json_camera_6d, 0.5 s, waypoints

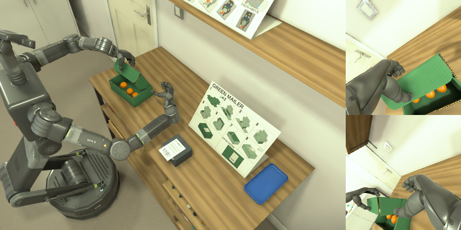R -82 -152 1326, -75 -41 52, 65 -59 48, 63, tips 15 8 125, 21 86 125, 4 85 125, -12 85 122, -28 88 109. L -271 -286 1424, 1 63 77, -69 56 -46, 63, tips 15 -7 125, 21 -86 125, 4 -86 125, -13 -86 122, -27 -88 109. Base. Camera 1932, 0 -63 -78
{"right": {"position": [-0.082, -0.152, 1.326], "rotation": [-0.108, -0.696, -0.710, 0.649, -0.590, 0.480], "gripper": 0.063, "thumb": [0.015, 0.008, 0.125], "index": [0.021, 0.086, 0.125], "middle": [0.004, 0.085, 0.125], "ring": [-0.012, 0.085, 0.122], "little": [-0.028, 0.088, 0.109]}, "left": {"position": [-0.271, -0.286, 1.424], "rotation": [0.725, 0.530, -0.441, -0.689, 0.563, -0.457], "gripper": 0.063, "thumb": [0.015, -0.007, 0.125], "index": [0.021, -0.086, 0.125], "middle": [0.004, -0.086, 0.125], "ring": [-0.013, -0.086, 0.122], "little": [-0.027, -0.088, 0.109]}, "base": [0.000, 0.000, 0.000]}

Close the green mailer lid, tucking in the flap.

{"right": {"position": [-0.082, -0.152, 1.326], "rotation": [-0.108, -0.697, -0.709, 0.649, -0.590, 0.481], "gripper": 0.063, "thumb": [0.015, 0.008, 0.125], "index": [0.021, 0.086, 0.125], "middle": [0.005, 0.086, 0.125], "ring": [-0.012, 0.085, 0.122], "little": [-0.028, 0.088, 0.109]}, "left": {"position": [-0.288, -0.245, 1.448], "rotation": [0.712, 0.544, -0.444, -0.700, 0.590, -0.402], "gripper": 0.052, "thumb": [0.015, -0.013, 0.124], "index": [0.021, -0.080, 0.126], "middle": [0.004, -0.085, 0.125], "ring": [-0.013, -0.079, 0.122], "little": [-0.027, -0.082, 0.109]}, "base": [0.000, 0.000, 0.000]}
